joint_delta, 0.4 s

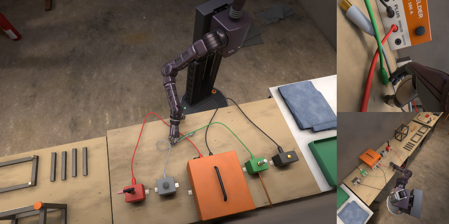R joints -31 44 23 90 -1 -28 24, 323 -589 866, 10 -57 -82, 94 -21 26, 29, tips 9 17 105, 20 59 105, 5 59 105, -8 34 56, -18 33 50. Torso joints 762. Base. Camera 681 -784 2123, -39 20 -90, 52 85 -3

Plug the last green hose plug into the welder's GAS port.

R515471489543475458496501t506499500i500500500m500500500r500500500l500500500 B500500500
